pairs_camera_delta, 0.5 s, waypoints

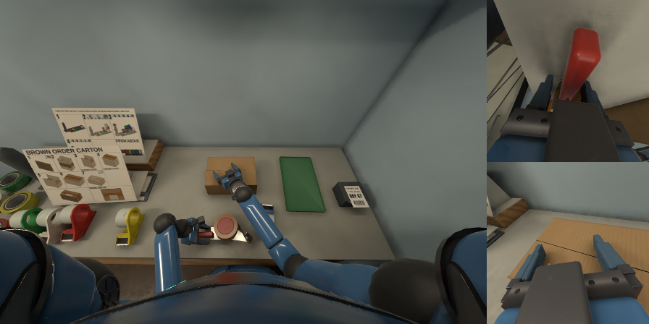R -101 41 848, -46 -44 77, 87 -38 30, 94. L -169 335 741, 50 50 71, -8 -79 61, 55. Base. Head 0 52. Camera 814, 0 -62 -79

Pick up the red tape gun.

R: position x=+2 y=+8 z=+9 rotation rx=-1.5 ry=+0.8 rz=-0.6 | L: position x=+0 y=-1 z=+1 rotation rx=-0.5 ry=-0.5 rz=-0.1 grip=-42 | base forward=+0 left=+0 turn_left=+0.0
